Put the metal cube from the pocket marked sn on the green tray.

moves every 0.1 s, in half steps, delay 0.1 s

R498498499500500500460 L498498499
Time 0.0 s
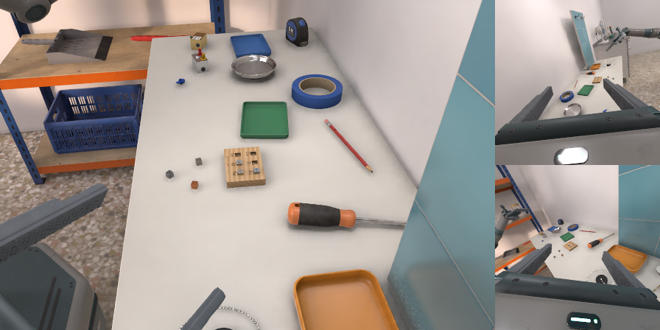C539 R479567309542530586576541449128e371574240 L455549505556514418417518447128e349582532

R500500508498502501460
R505504520495504505460
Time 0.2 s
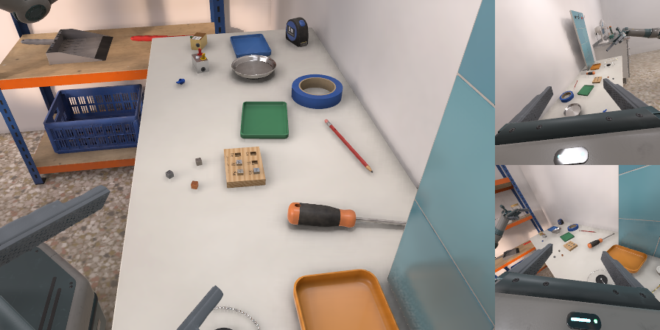C539 R479567309542530586575541449108e371574240 L455549505556514418417518447128e349582532

R510510540490508507460
R513516558482512512460
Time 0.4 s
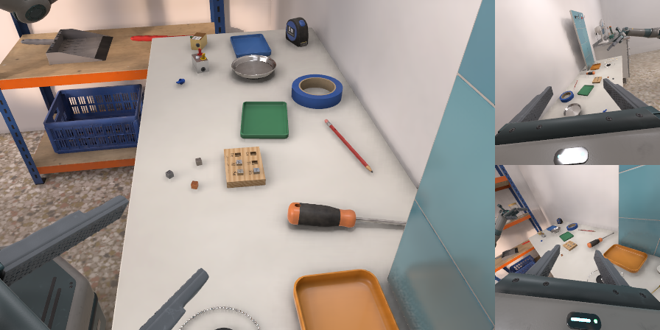C539 R480567311542532585574542447071e372574240 L455549505556514418417518447128e349582532

R516522575477518514460
R521526589472522517500e557466504
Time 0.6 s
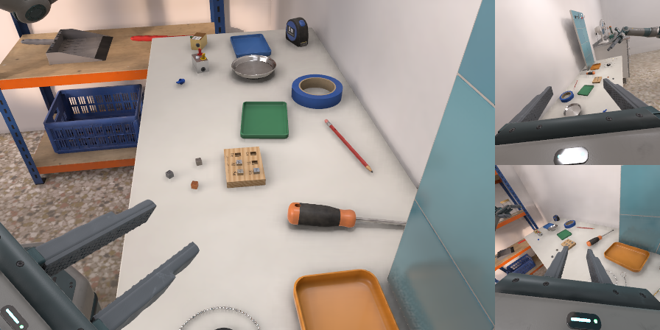C539 R481569316544538581571541443032e374572239 L455549505556514418417518447128e349582532

R523530598472524519500e580480525
R526532601469524521500
